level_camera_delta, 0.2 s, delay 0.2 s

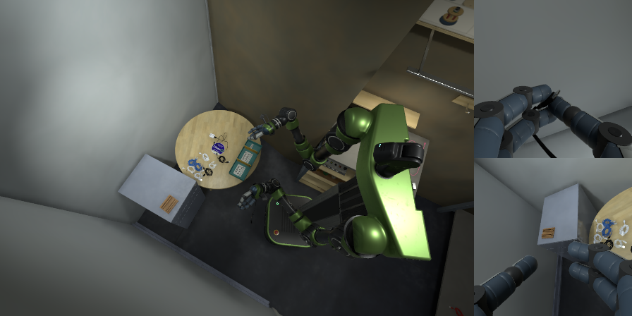R 91 1188 594, -81 57 -12, 25 53 81, 30, tips 0 -24 145, 12 23 146, -12 23 146. L 33 1262 213, -75 -3 -66, -29 -88 37, 0, tips 0 4 144, 12 -10 147, -12 -2 145. Base. Camera 1984, 1 93 36, 100 -1 0

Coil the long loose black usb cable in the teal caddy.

R500500500t500500500i500500500m500500500 L542595475449444448500t500488494i500513495m500508496 B500500500
